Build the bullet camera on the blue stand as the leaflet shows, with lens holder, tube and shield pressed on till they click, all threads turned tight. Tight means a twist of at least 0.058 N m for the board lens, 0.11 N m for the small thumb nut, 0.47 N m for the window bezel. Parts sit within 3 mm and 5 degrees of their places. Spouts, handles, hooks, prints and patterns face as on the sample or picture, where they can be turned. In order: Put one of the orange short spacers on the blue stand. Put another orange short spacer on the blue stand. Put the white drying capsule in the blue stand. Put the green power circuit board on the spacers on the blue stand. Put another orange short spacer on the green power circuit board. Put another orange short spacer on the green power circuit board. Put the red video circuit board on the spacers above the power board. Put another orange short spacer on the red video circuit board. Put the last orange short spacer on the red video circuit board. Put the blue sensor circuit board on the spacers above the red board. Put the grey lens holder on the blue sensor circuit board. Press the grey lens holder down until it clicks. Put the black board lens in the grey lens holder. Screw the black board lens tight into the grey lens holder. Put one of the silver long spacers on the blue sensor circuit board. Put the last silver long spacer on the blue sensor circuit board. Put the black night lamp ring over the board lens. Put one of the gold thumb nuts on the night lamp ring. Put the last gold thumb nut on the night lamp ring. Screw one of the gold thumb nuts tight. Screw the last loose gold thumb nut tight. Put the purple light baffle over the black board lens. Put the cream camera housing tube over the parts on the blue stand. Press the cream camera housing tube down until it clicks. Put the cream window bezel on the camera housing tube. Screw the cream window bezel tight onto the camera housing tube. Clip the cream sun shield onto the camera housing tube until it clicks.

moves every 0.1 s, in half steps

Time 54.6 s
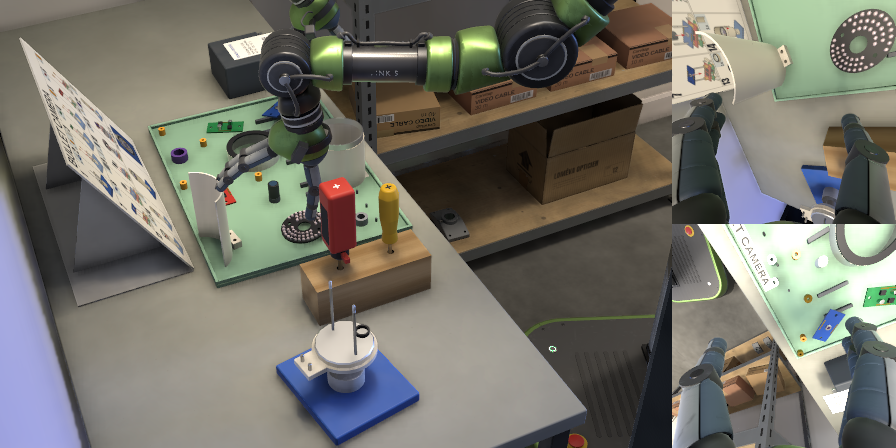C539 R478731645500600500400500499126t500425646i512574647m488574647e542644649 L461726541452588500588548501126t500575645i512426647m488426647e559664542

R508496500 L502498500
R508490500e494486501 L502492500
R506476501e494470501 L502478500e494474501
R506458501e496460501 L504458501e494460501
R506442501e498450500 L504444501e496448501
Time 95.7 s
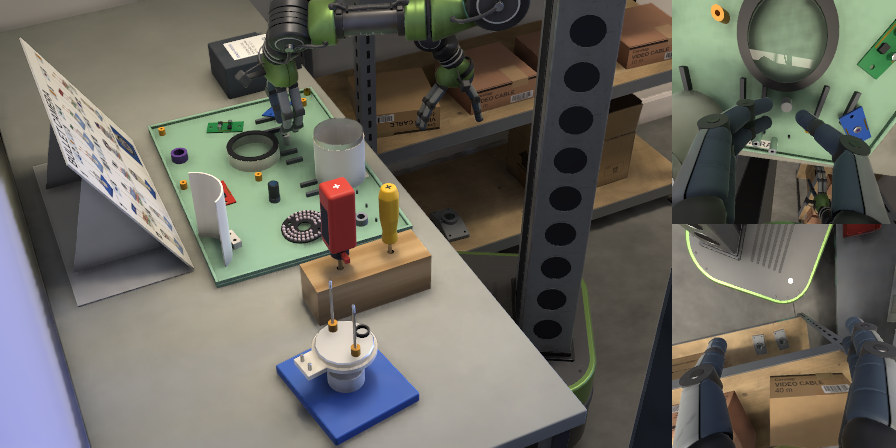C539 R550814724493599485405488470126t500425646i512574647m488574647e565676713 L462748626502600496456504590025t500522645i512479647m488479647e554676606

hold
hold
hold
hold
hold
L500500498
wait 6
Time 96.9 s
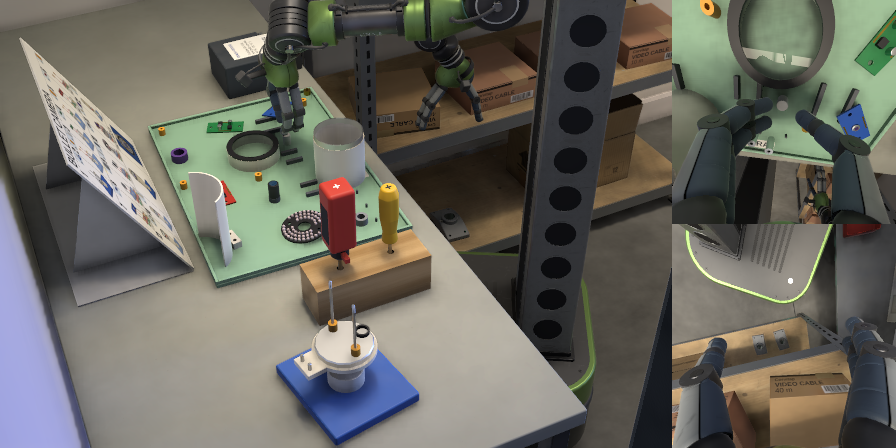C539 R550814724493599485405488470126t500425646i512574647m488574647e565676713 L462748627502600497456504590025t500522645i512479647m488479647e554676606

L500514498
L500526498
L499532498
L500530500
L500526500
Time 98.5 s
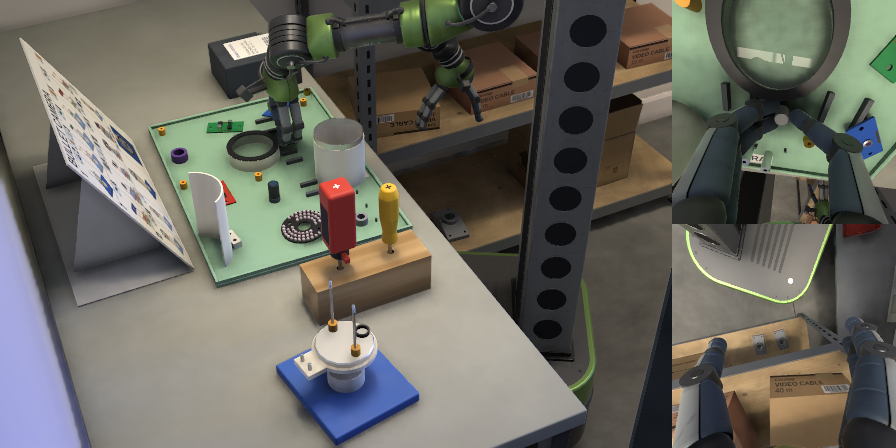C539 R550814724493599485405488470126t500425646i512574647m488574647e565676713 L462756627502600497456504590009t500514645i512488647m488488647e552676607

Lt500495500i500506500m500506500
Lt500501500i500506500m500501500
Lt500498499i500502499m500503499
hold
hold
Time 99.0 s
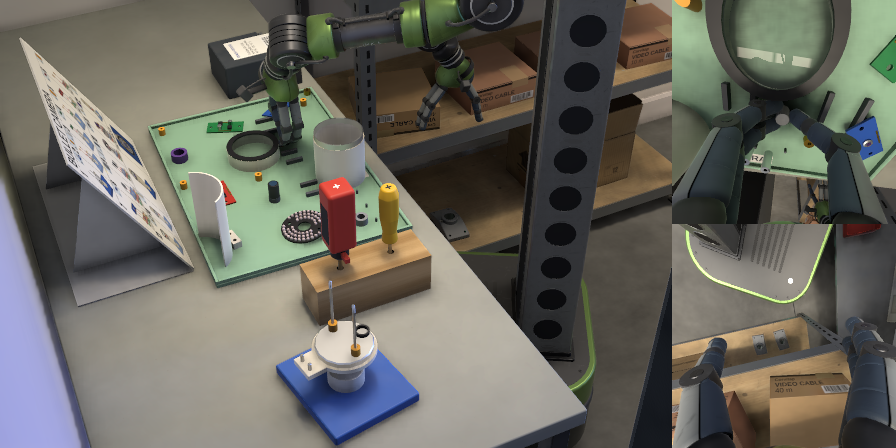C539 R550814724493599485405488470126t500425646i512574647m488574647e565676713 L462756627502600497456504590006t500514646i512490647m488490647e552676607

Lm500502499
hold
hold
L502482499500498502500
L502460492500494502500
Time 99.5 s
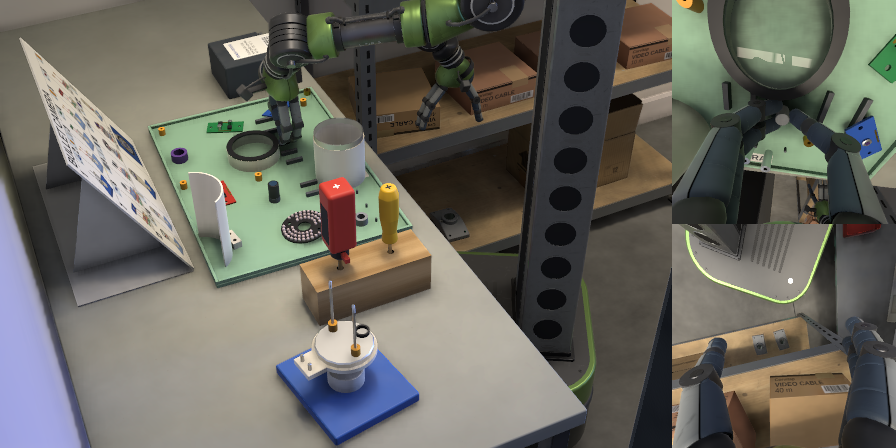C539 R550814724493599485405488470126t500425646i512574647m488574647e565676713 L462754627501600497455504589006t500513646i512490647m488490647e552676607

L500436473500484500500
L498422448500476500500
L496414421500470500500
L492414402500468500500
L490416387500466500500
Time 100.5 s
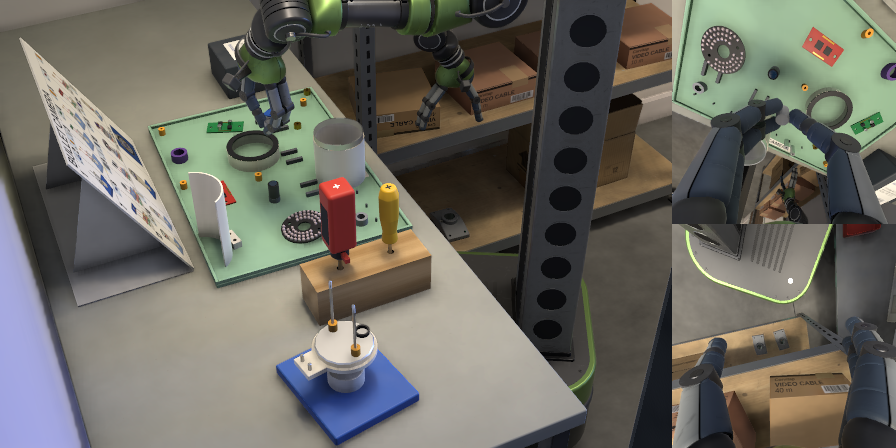C539 R550814724492599485405488470126t500425646i512574647m488574647e565676713 L458724589502600498424502565006t500513646i512490647m488490647e551676609

L492434369498468500500
L494436367499468498500
L496438366498466500500
L500440367498466500500
L505444366498464500500
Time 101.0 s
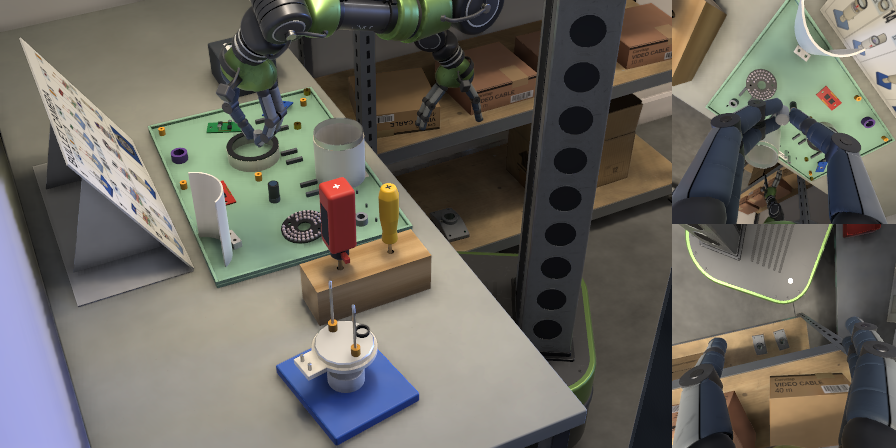C539 R550814724493599485405488470126t500425646i512574647m488574647e565676713 L457711562503600499411503545006t500513646i512490647m488490647e540676604

L509446366500464500500
L513450363500462500500
L519452365500462500500
L526456364498462500500
L534462364498460500500
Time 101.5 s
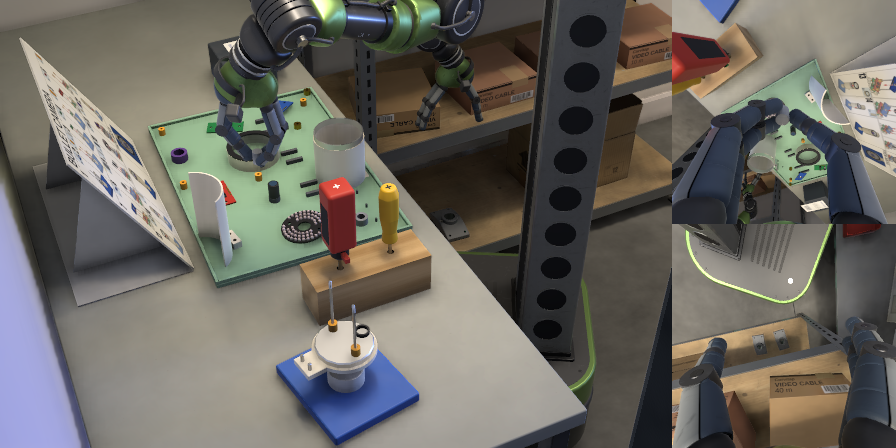C539 R550814724493599485405488470126t500425646i512574647m488574647e565676713 L459702534503600500402503520006t500513646i512490647m488490647e531674592

L542466366498460500500
L550472366498458500500
L559478370498458500500
L569486372498458500500
L576496378498458500500
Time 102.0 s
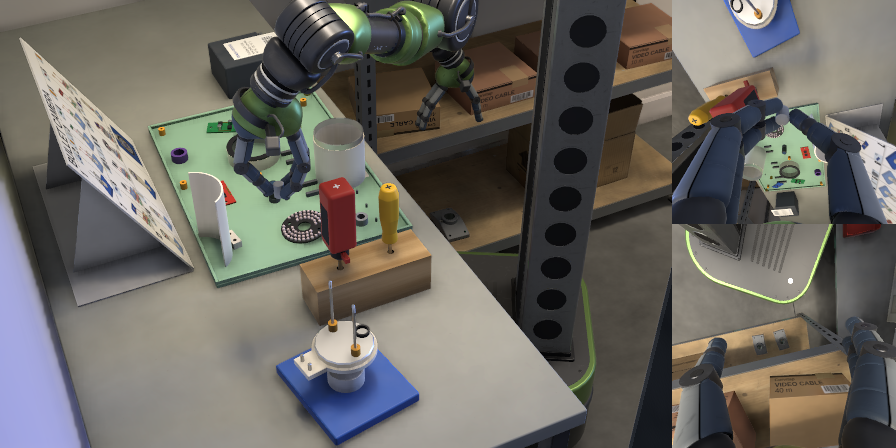C539 R550814724493599485405488470126t500425646i512574647m488574647e565676713 L470698507503600501400503491006t500513646i512490647m488490647e528671579

L583504382498460500500
L590512388498460500500
L594524395500460500500
L594540405500462500500
L591556419498464500500
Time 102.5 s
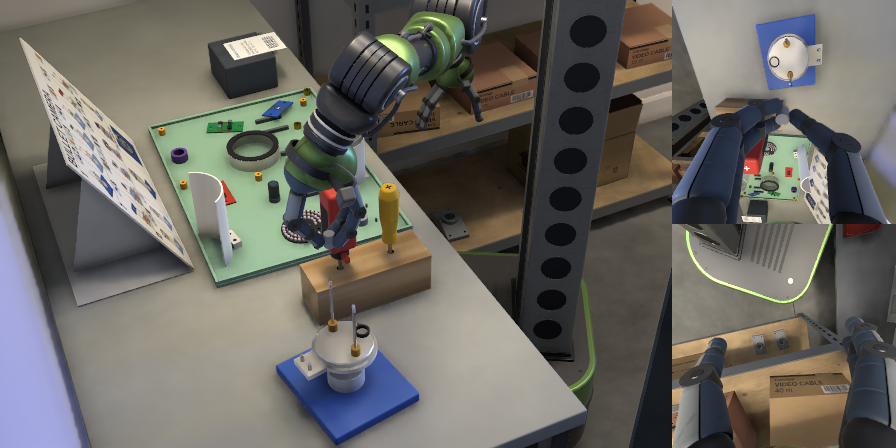C539 R550814724492599485405488470126t500425646i512574647m488574647e565676713 L488703485503600502407503464006t500513646i512490647m488490647e531668569

L569570442498474500500
L544582469498482500500
L519588488
L507590497
L501582502
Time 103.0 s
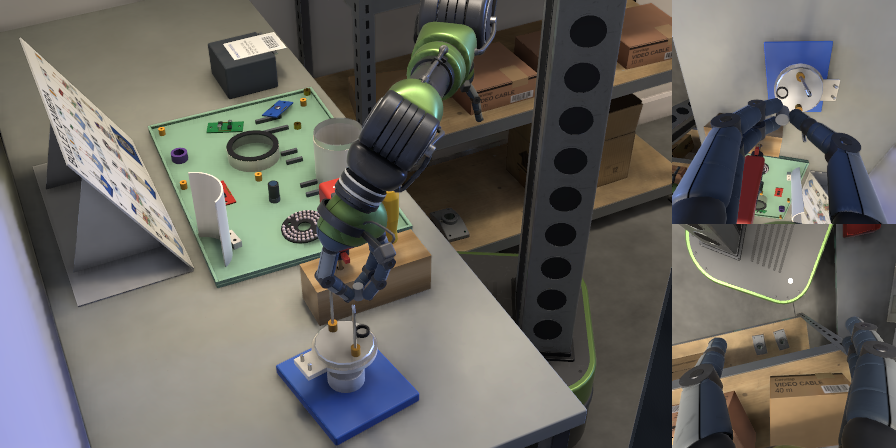C539 R550814724492599485405488470126t500425646i512574647m488574647e565676713 L495719479503600502411503454006t500513646i512490647m488490647e534667568

L501570502
L501546502
hold
hold
L501500502
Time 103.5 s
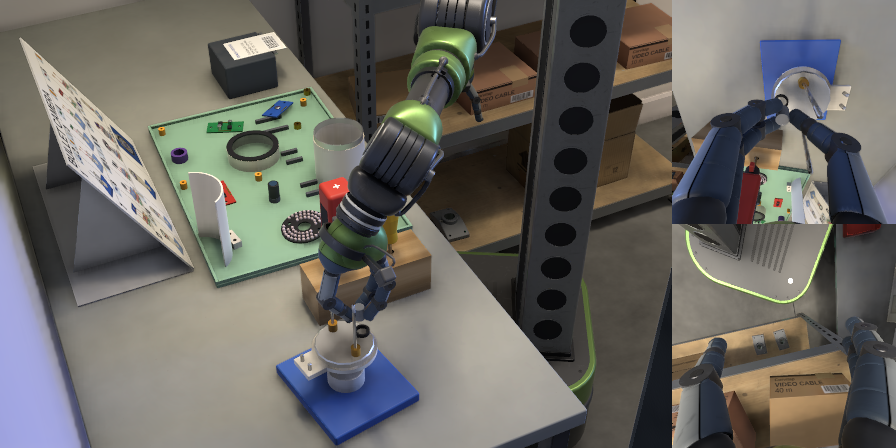C539 R550814724492599485405488470126t500425646i512574647m488574647e565676713 L495727479503600502411503454006t500513646i512490647m488490647e534668569

hold
hold
hold
L501498502
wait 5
L503508503
L505518503
L507526506
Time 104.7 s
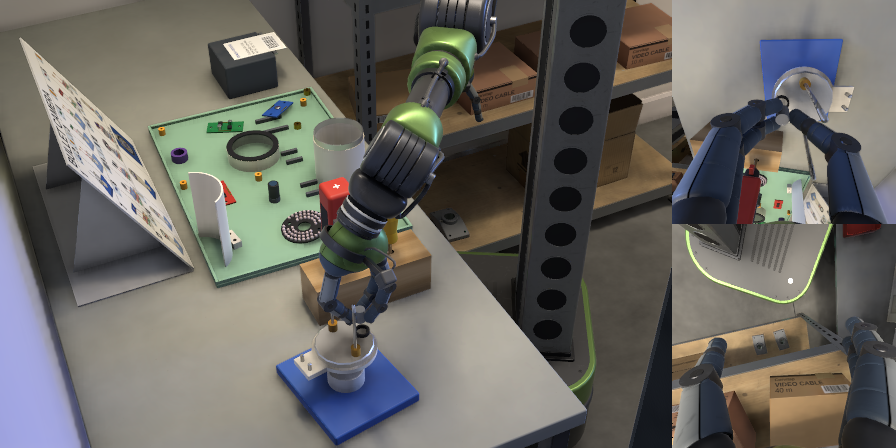C539 R550814724493599485405488470126t500425646i512574647m488574647e565676713 L495729479503600501411503454006t500513646i512490647m488490647e534668569

L505528505
L505522503
L503518503
L502512500
L501510502i500500499m500501499
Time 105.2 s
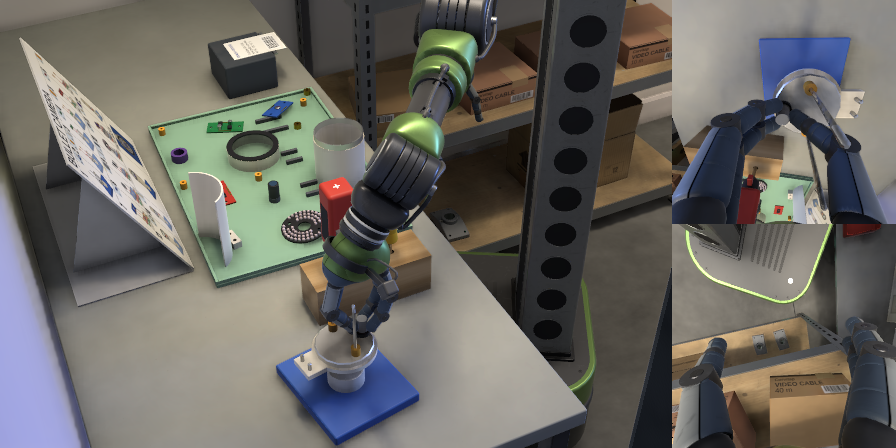C539 R550814724493599485405488470126t500425646i512574647m488574647e565676713 L496734479503600502411503454006t500513646i512490647m488490647e534668569

L501506502t500499500i500501500m500501500
Lt500501500i500499500m500499500
Lt500503500i500498500m500498500
Lt500504500i500496500m500496500
Lt500505500i500495500m500495500
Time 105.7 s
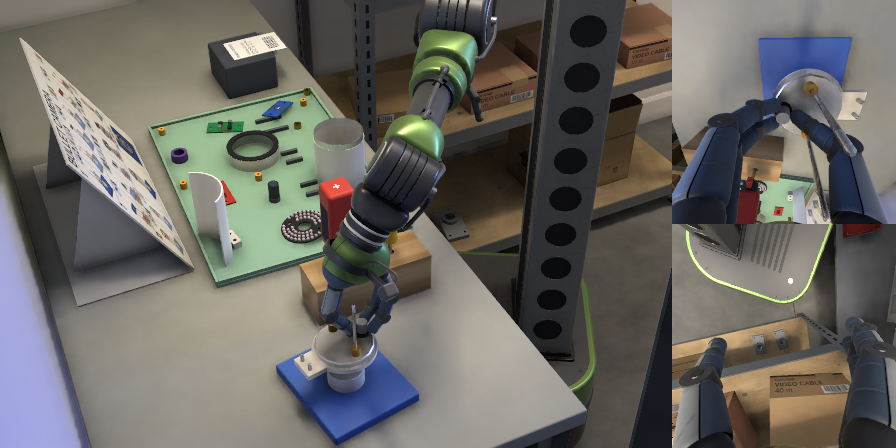C539 R550814724493599485405488470126t500425646i512574647m488574647e565676713 L496734480503600501411503454012t500516646i512487647m488487647e534668569

Li500494500m500493500
Lt500502500m500495500
hold
hold
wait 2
L502472500
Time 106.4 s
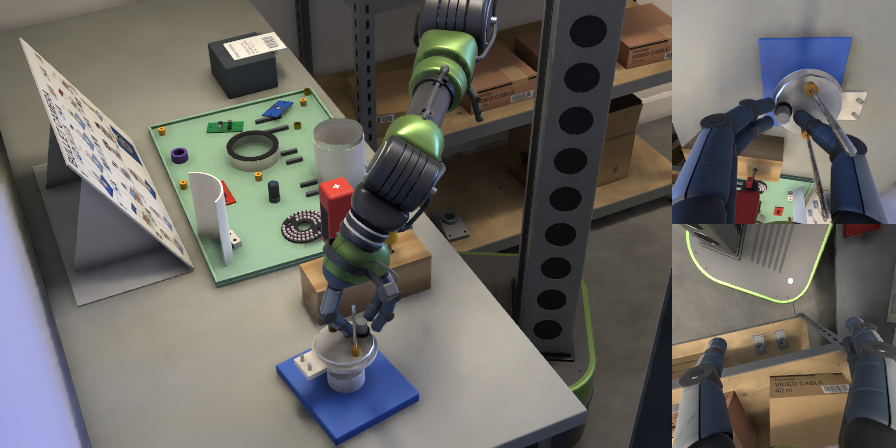C539 R550814724493599485405488470126t500425646i512574647m488574647e565676713 L496734480503600501411503454020t500519646i512482647m488482647e534668569

L502442500
L502408500
L501390502
L501392502
L501410502
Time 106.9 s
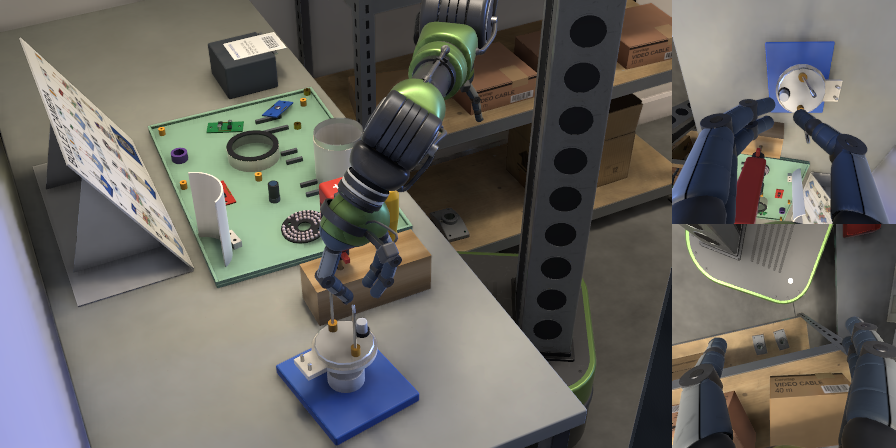C539 R550814724493599485405488470126t500425646i512574647m488574647e565676713 L496716479503600501411503454020t500519646i512482647m488482647e534668569

L501442502
L501468502
hold
hold
L501498502
hold
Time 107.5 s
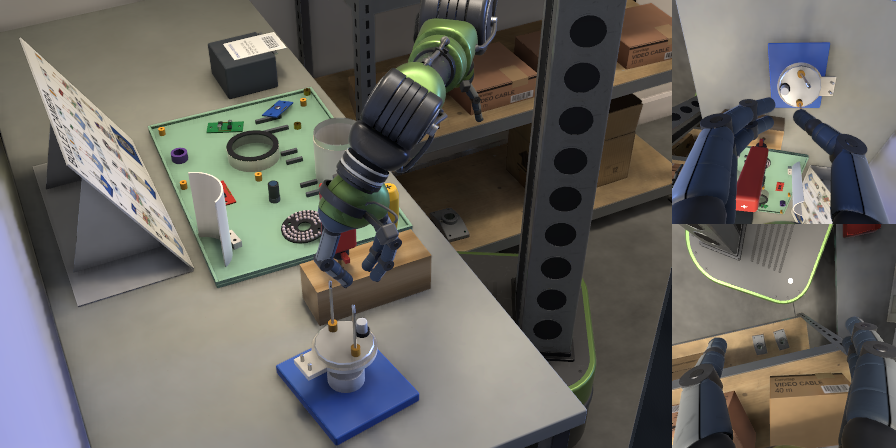C539 R550814724493599485405488470126t500425646i512574647m488574647e565676713 L496711479503600501411503454020t500519646i512482647m488482647e534668569

Lt500503501i500497501m500498501
Lt500516504i500484504m500484504
Lt500532504i500467504m500464504
Lt500548500i500454500m500454500
Lt500539497i500462497m500461496
Lt500526495i500473495m500475495
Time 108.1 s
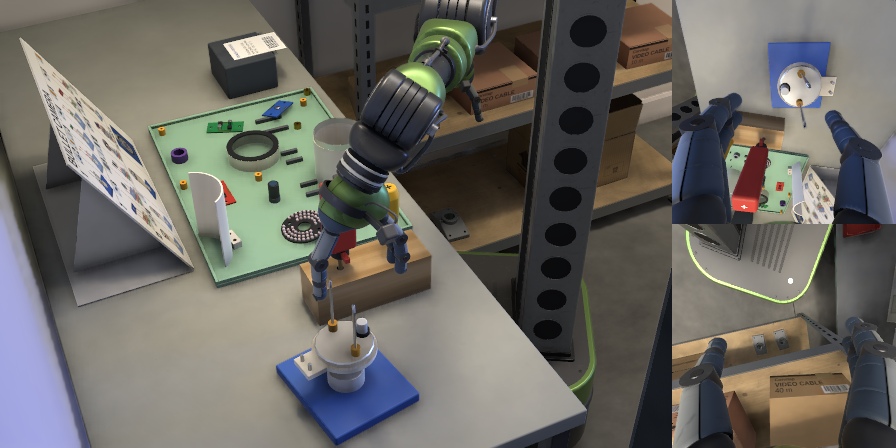C539 R550814724493599485405488470126t500425646i512574647m488574647e565676713 L496711479503600501411503454108t500564649i512439650m488438650e534668569

Lm500488496
Lt500505498
hold
L501486506t500492500i500508500m500507500
L500466516498504500500t500488500i500512500m500512500
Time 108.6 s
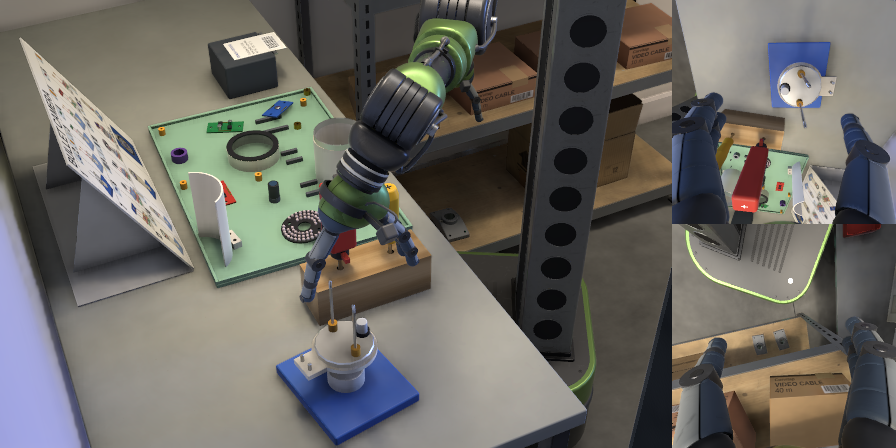C539 R550814724493599485405488470126t500425646i512574647m488574647e565676713 L496711479503600501411503454126t500573646i512428647m488428647e534668569

L499446541498510500500t500489500i500511500m500512500
L493432572500520500500t500490499i500510499m500510499
L488432602500530500500t500489500i500510500m500511500
L485442624500538500500t500489500i500511500m500511500
L482456638500542500500t500488500i500511500m500512500
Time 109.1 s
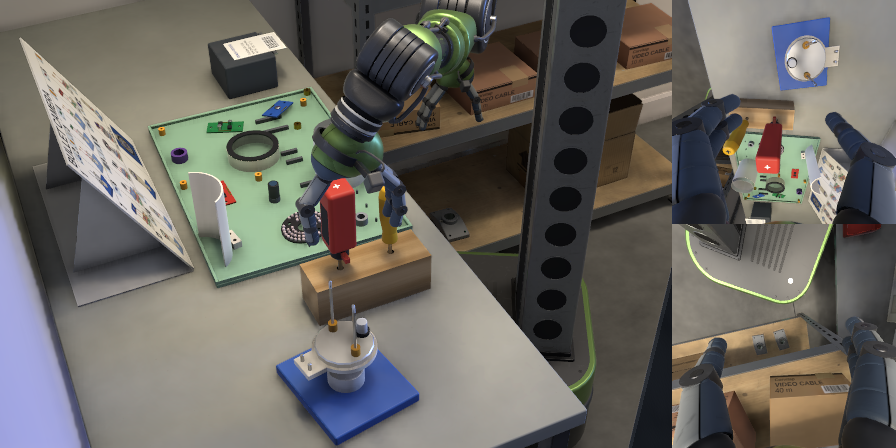C539 R550814724493599485405488470126t500425646i512574647m488574647e565676713 L494699493503600500405503468091t500555646i512446647m488447647e535671577

L477470642502544500500t500489498i500511498m500512497
L474480646502544500500t500489493i500511493m500512492
L470488645502546500500t500488487i500512488m500513486
L468496645502546500500t500488486i500512486m500511487
L464502644502546500500t500490491i500509492m500507493
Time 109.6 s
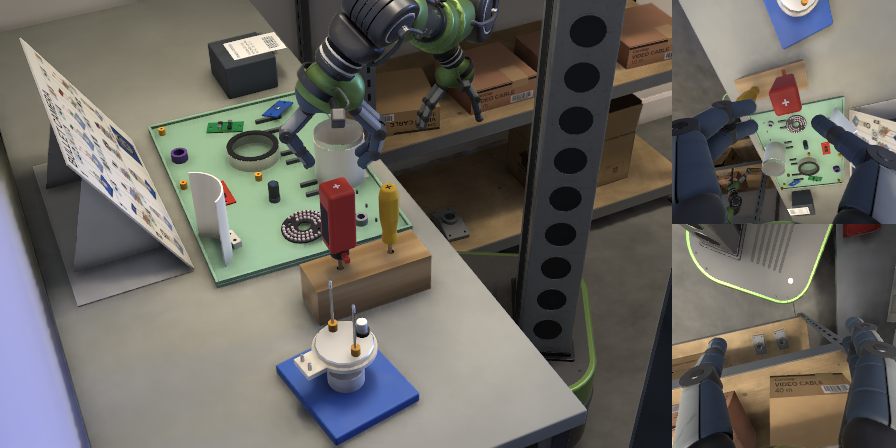C539 R550814724493599485405488470126t500425646i512574647m488574647e565676713 L488695522503600499400503498052t500536634i512466636m488467634e539675593

L462510643502546500500t500499500i500500499m500499500
L460514643502546500500t500499498i500501498m500501499
L459520640501546502500t500498498i500502498m500503498
L457524640501546502500t500497497i500503497m500503497
L454528637501546502500t500502500i500498500m500498500
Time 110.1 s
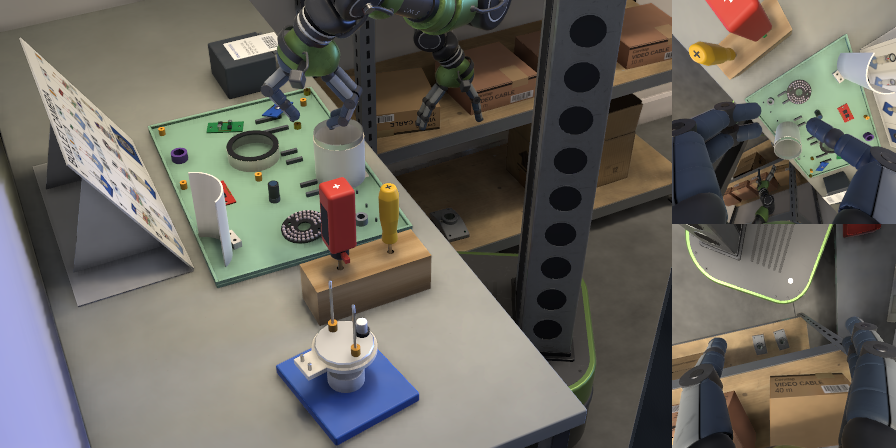C539 R550814724493599485405488470126t500425646i512574647m488574647e565676713 L480698550502600498405503530043t500531630i512470631m488471631e546677607

L452532635504546501500t500498499i500502499m500501499
L451536632504546501500t500499500i500501500m500501500
L449540630502546500500t500497499i500502499
L447544629501546502500
L444548627501546502500t500499500i500501500
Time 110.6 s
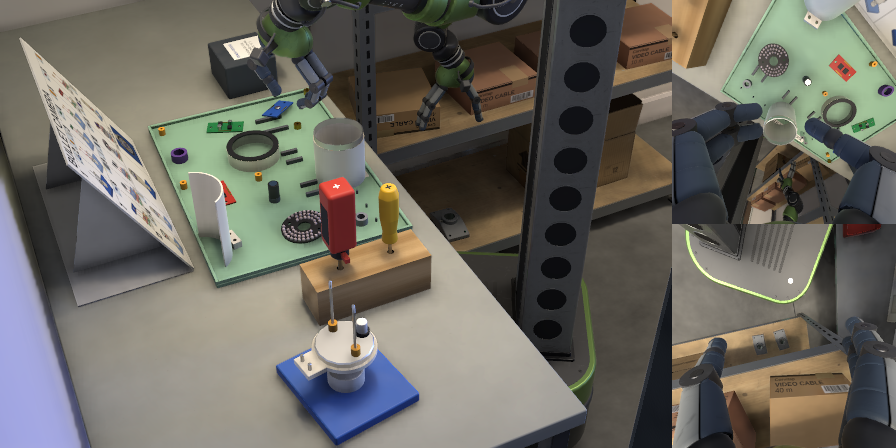C539 R550814724493599485405488470126t500425646i512574647m488574647e565676713 L469705577502600498419502559041t500529629i512471630m488472631e552676611

L444552625503546503500
L443556622504548501500
L439560619502548500500
L437562619502548500500
L436566616501546502500
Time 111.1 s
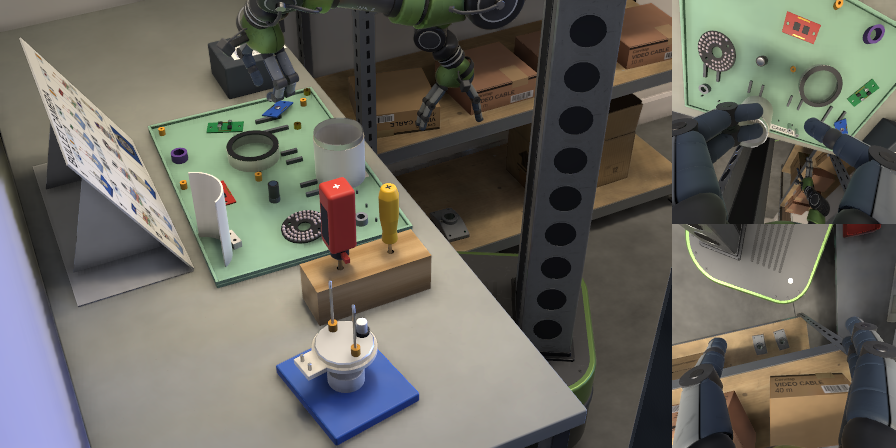C539 R550814724493599485405488470126t500425646i512574647m488574647e565676713 L457717602501600498443502582040t500529629i512472631m488472631e549677608

L436568614503546503500
L435572610503546503500
L434574608504546501500
L433580603502546500500
L434584599502546500500
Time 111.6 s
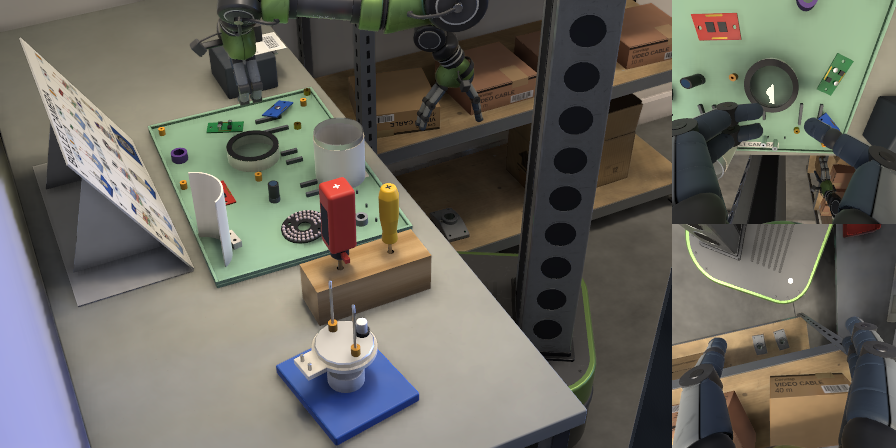C539 R550814724493599485405488470126t500425646i512574647m488574647e565676713 L444732624501600499472501596040t500529629i512472631m488472631e535676607

L435588594501544502500
L439590584501540502500
L449584568501532502500
L464572549502520500500
L479550528
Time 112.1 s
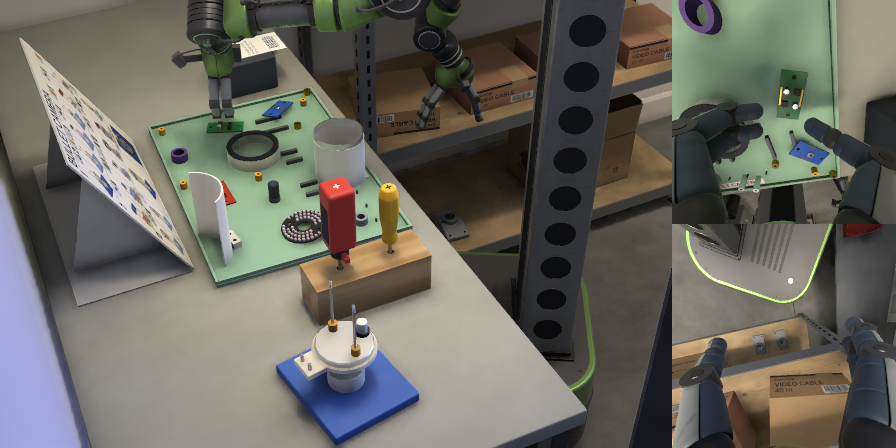C539 R550814724493599485405488470126t500425646i512574647m488574647e565676713 L432749640500600499497501600040t500529629i512472631m488472631e516672611

L492528515
L499510504
hold
hold
hold
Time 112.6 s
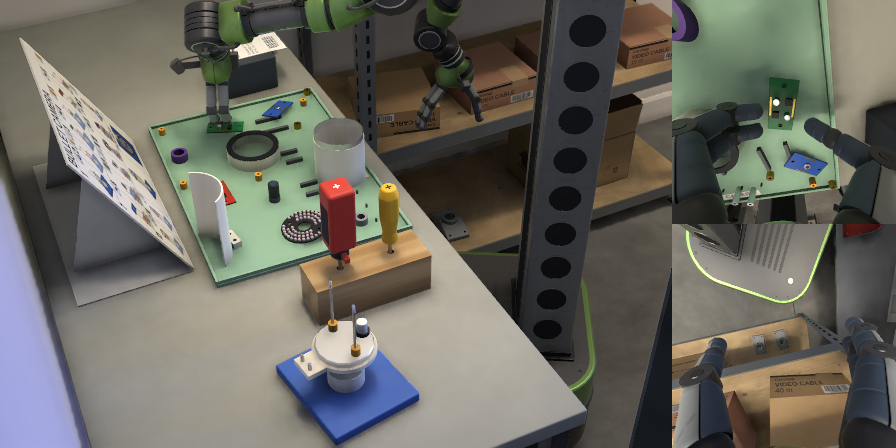C539 R550814724493599485405488470126t500425646i512574647m488574647e565676713 L431753642500600500499500600040t500529629i512472631m488472631e513671612

hold
hold
L500500498
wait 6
L502512499
L505526497
L505532497
